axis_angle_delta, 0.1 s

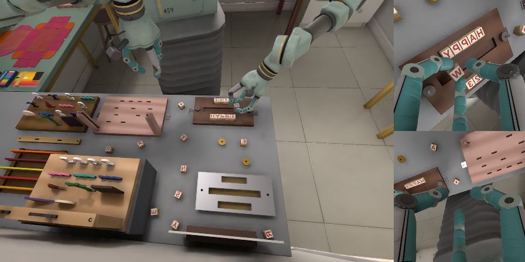R 380 -119 281, 0 0 -100, -91 -42 0, 38, tips 0 -27 146, 24 13 147, -23 13 147. L 412 140 73, 4 -52 -86, -22 -84 50, 24, tips 0 20 145, 18 -9 146, -18 -9 146. Base. Camera 812 -41 640, -49 3 -87, 18 98 -7

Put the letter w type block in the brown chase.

right position: 0.0 0.0 0.0; gripper: 3.8; thumb: 0.0 0.0 0.0; index: 0.0 0.0 0.0; middle: 0.0 0.0 0.0
left position: -1.2 2.2 -0.5; rotation: -0.06 -0.20 -0.98 5.1; gripper: 0.9; thumb: 0.0 0.0 0.0; index: -0.4 0.1 0.0; middle: 0.4 0.1 -0.1
base: 0.0 0.0 0.0
